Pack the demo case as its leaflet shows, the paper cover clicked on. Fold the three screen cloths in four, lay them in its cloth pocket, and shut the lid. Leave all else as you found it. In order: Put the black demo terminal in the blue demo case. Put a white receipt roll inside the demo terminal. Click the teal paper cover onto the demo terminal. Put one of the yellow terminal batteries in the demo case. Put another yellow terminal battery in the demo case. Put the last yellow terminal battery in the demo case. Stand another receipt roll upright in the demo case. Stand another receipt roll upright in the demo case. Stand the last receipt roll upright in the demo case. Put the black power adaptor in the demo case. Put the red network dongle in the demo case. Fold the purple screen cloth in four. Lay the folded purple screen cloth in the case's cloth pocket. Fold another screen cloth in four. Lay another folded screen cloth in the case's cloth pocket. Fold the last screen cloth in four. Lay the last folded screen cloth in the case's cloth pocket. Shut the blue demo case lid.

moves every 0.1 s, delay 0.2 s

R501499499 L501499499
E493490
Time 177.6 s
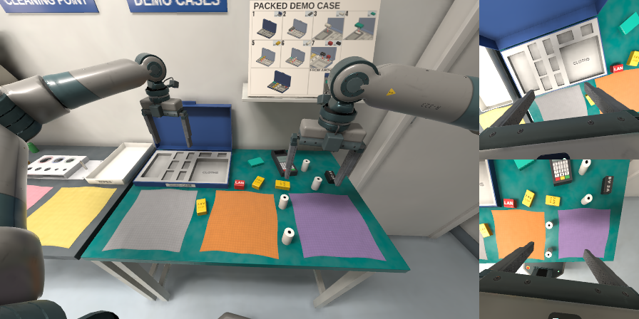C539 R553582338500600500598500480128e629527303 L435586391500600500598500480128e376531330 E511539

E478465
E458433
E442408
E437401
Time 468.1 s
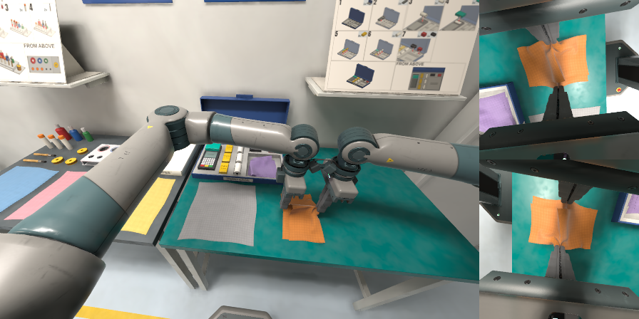C540 R569618333500600500511500599002e645550295 L539618336500600500488500401002e455548350 E506540

R498482499 L499482500
R498483499 L498483500
R497481500 L497481500
R497480501 L497480500
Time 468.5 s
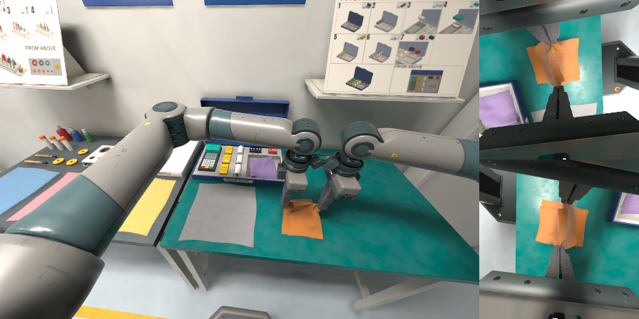C540 R569615333500600500511500599002e645547296 L539614337500600500488500401002e454546350 E506540

R496479500 L496479500
R495479500 L495479500
R493480501 L493481501
R490482503 L491482503
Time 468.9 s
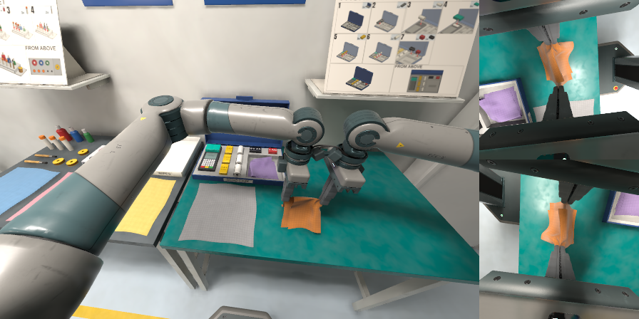C540 R568608333500600500511500599002e644544297 L538607337500600500488500401002e453542350 E506540

R486486505 L487486505
R482489508 L482489507
R479492510 L478492510
R476493511 L476494511
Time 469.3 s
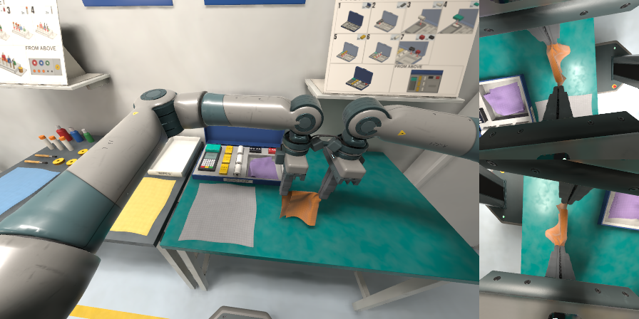C540 R565602335500600500511500599002e640541301 L534602339500600500488500401002e449539350 E506540

R474494511 L474495512
R474495511 L474495511
R474496512 L474495511
R474496512 L474495511e476497498
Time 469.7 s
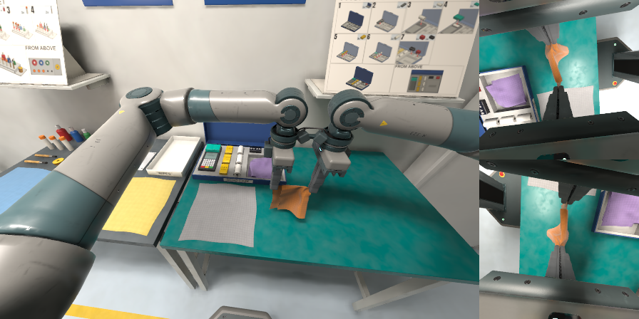C540 R555599340500600500511500599002e633539308 L525599343501600500488500401002e440539350 E506540

R474495512e476495518 L474495512
R474495511e476494517 L474495512
R474494512e476495517 L474495512
R475496511 L475496511
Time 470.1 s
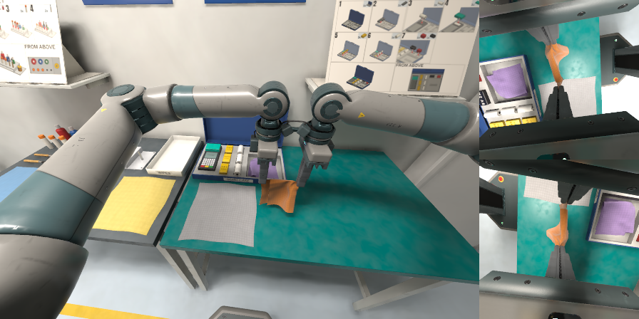C540 R547597344500600500511500599002e625536315 L517597347500600500488500401002e431536349 E506540

R483497508 L483497507
R492498503 L491498503
hold
L500499499
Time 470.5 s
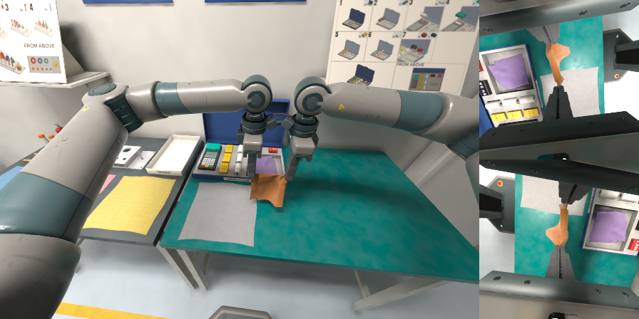C540 R540596348501600500511500599002e619535319 L510596351501600500488500401002e425536348 E506540

hold
hold
hold
hold
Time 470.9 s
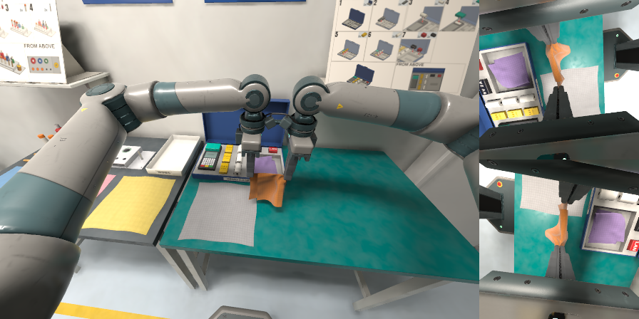C540 R540595348500600500511500599002e619535319 L509595351500600500488500401002e425536348 E506540

hold
hold
hold
hold
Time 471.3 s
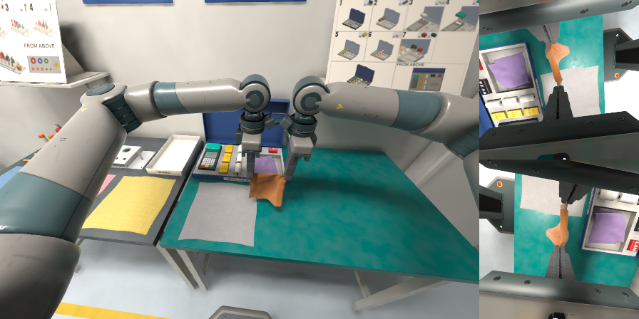C540 R540596348500600500511500599002e619535319 L509595351500600500488500401002e425536348 E506540

hold
hold
hold
hold
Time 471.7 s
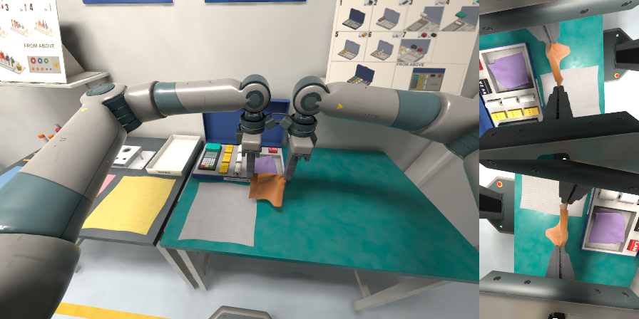C540 R540596348500600500511500599002e619535319 L509596351500600500488500401002e425536348 E506540

R500500506 L500500506
R500500514 L500500513
R500501519 L500501519
R500501520 L500501520
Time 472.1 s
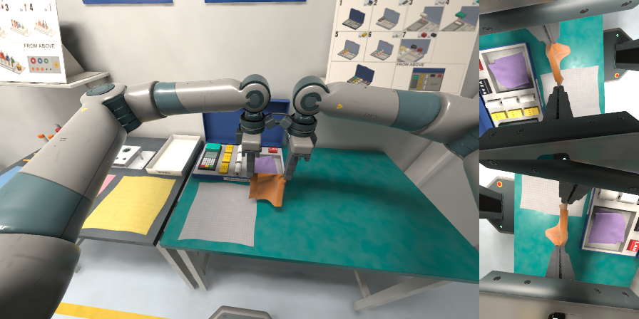C540 R540596349500600500511500599002e618536319 L509596353500600500488500401002e425536349 E506540

R500501520 L501501520
R501501519 L501501520
R501502519 L501502519
R502503519 L501503519
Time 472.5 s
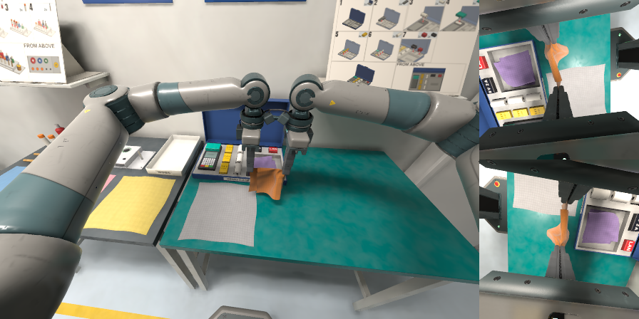C540 R540596357500600500511500599002e616536321 L510596360500600499488499401002e426537349 E506540

R502504520 L502504519
R502504520 L502504520
R501505519 L502505520
R501506519 L502506520
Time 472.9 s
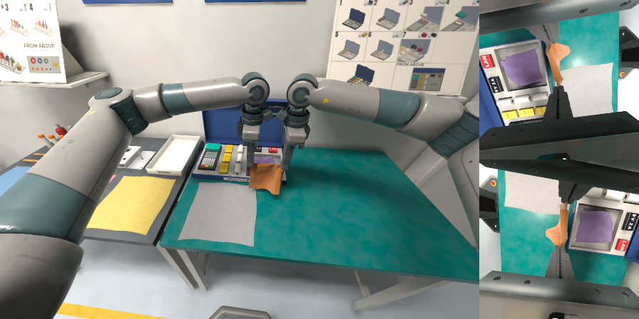C540 R541598364500600500511500599002e614538322 L510598367500600499488499401002e428539349 E506540

R501507519 L502507519
R502507519 L502508519e508503501
R502508519 L502508518
R502508519 L501508519
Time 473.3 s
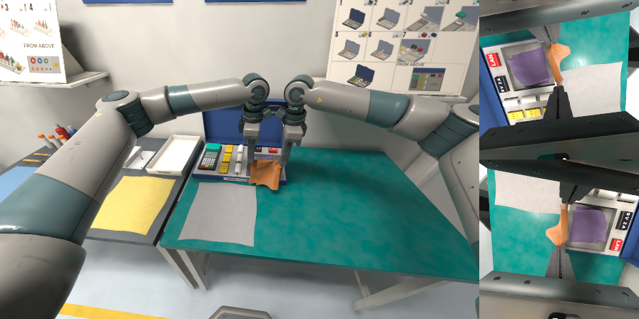C540 R542600371500600500511500599002e611540324 L511600375500600499488499401002e431541350 E506540

R502509518 L501509518
R502510518 L501510518
R501511517 L502510517
R501510516 L502510516
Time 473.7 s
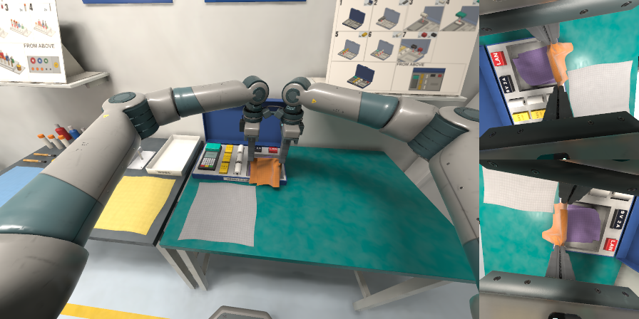C540 R542604378500600500511500599002e608542326 L512604382500600499488499401002e433542350 E506540

R501510515 L501511515
R502511515 L501511515
R501512514 L501511514
R501512514 L501511514
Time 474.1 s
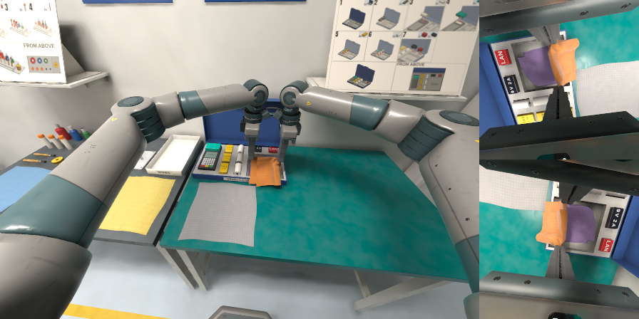C540 R543608385500600500511500599002e605544327 L513608388500600499488499401002e437545350 E506540

R501511514 L501512514
R502511515 L501512514
R501511514 L501512514
R501512514 L502511514
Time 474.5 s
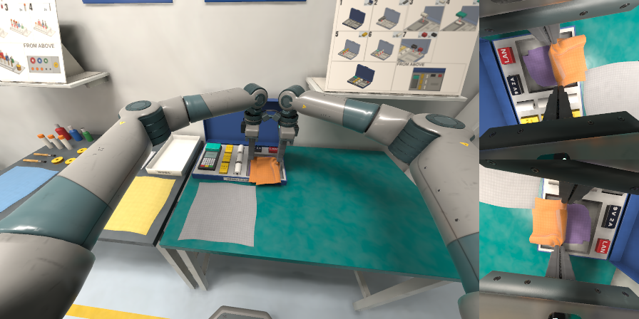C540 R544613390500600500511500599002e602547329 L513613394500600499488499401002e440548350 E506540

R501512514 L501511515
R502511514 L501511514
R501511514 L501512514
R501511514 L502512514
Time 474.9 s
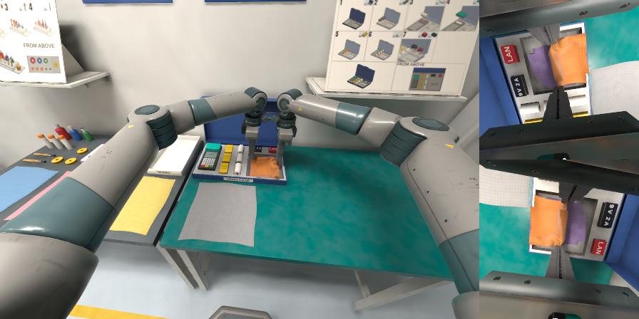C540 R544618396500600500511500599002e598550330 L514617399500600499488499401002e444551350 E506540

R502511514 L501511514
R501510513 L501510512
R501509511 L501508510
R501507509 L501507509
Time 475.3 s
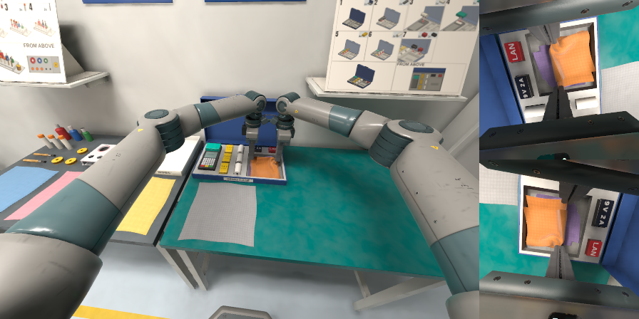C540 R545622401500600500511500599002e594552332 L514622405500600499488499401002e449553350 E506540

R500506507 L501506507
R500505505 L500505506
R500503503 L499503503
hold
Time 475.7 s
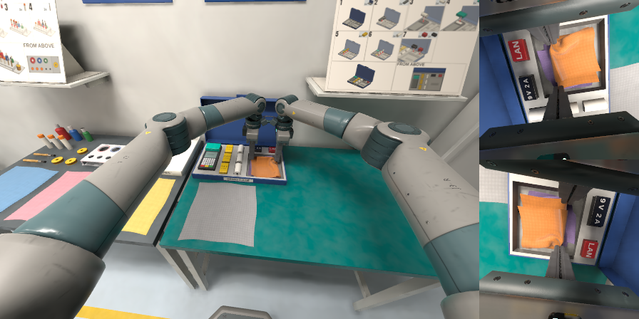C540 R545625405500600500511500599002e591554333 L515625408500600499488499401002e453555350 E506540

hold
hold
hold
L500499499
R501499499
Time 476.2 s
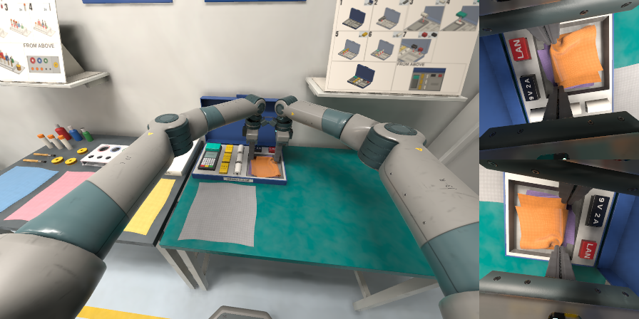C540 R545626406500600500511500599002e591554333 L515626409500600500488500401002e453555349 E506540

hold
hold
hold
hold
hold
